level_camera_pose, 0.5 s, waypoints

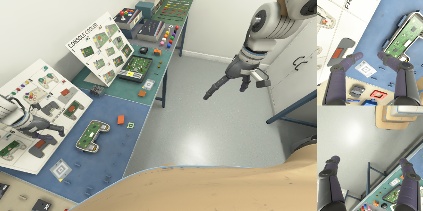R 243 360 293, 0 100 0, -97 0 -25, 126, tips 0 -74 146, 0 74 147. L -447 534 191, 4 100 1, 96 -4 26, 30, tips 0 24 146, 0 -23 147. Base. Camera 630, 0 84 55, 100 0 0
R561590323500600500403500475126t500500500i500500500 L388633298504600501596496526030t500500500i500500500 B500500500

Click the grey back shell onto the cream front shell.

L386639266502600502567497574076t500522500i500477500
